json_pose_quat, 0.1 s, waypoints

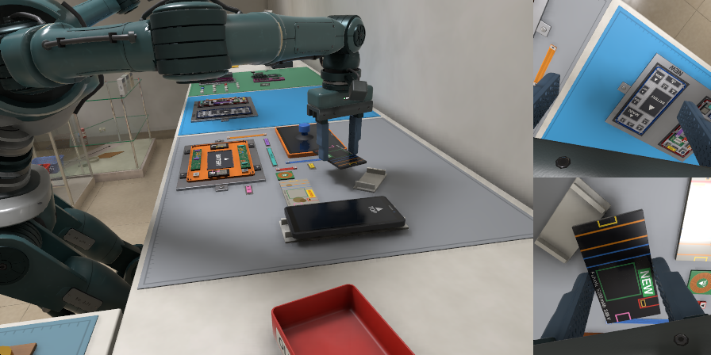R 523 -386 911, 0 1 -100, -100 9 0, 55. L 402 111 1078, 0 0 -100, 0 100 0, 110. Base. Camera 98 -934 1179, 40 82 -42, 89 -46 -6
{"right": {"position": [0.523, -0.386, 0.911], "rotation": [0.003, -0.674, 0.739, 0.003], "gripper": 0.055}, "left": {"position": [0.402, 0.111, 1.078], "rotation": [0.000, -0.001, 1.000, 0.000], "gripper": 0.110}, "base": [0.000, 0.000, 0.000]}

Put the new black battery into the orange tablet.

{"right": {"position": [0.496, -0.352, 0.910], "rotation": [0.002, -0.815, 0.580, 0.003], "gripper": 0.047}, "base": [0.001, 0.000, 0.001]}
